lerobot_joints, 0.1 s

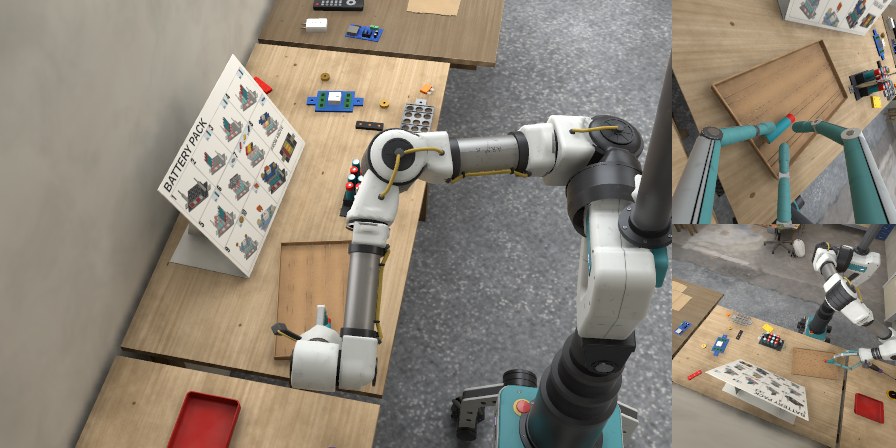R joints 106 -12 -115 84 98 -104 -128, 540 51 852, 10 -63 -77, -79 -52 32, 27, tips 0 -20 200, 17 10 199, -17 10 199. Torso joints 279. Base. Camera 320 776 2176, 14 -60 -79, -99 -16 -6
{"j1.pos": 105.7, "j2.pos": -12.1, "j3.pos": -115.2, "j4.pos": 84.5, "j5.pos": 98.4, "j6.pos": -104.0, "j7.pos": -127.7, "grip.pos": 16, "thumb_x.pos": 0.0, "thumb_y.pos": -20.3, "thumb_z.pos": 199.8, "index_x.pos": 17.3, "index_y.pos": 9.8, "index_z.pos": 199.4, "middle_x.pos": -17.1, "middle_y.pos": 10.0, "middle_z.pos": 199.2, "t1.pos": 278.7, "forward.pos": 0.0, "left.pos": 0.0, "turn_left.pos": 0.0}

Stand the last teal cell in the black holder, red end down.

{"j1.pos": 103.7, "j2.pos": -12.6, "j3.pos": -116.5, "j4.pos": 83.6, "j5.pos": 96.9, "j6.pos": -102.9, "j7.pos": -127.3, "grip.pos": 15, "thumb_x.pos": 0.0, "thumb_y.pos": -20.3, "thumb_z.pos": 199.8, "index_x.pos": 17.5, "index_y.pos": 9.8, "index_z.pos": 199.5, "middle_x.pos": -16.5, "middle_y.pos": 10.0, "middle_z.pos": 199.2, "t1.pos": 278.6, "forward.pos": -0.1, "left.pos": -0.1, "turn_left.pos": 0.0}
